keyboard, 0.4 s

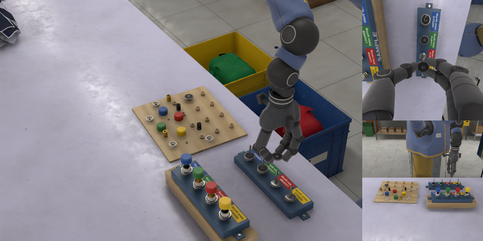R 208 1080 1198, 0 100 1, 87 0 49, 19, tips 0 -23 176, 15 19 178, -15 20 177. Base. Camera 2124, -3 62 78, 100 4 0

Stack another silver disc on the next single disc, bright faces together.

> d2 f27 x15
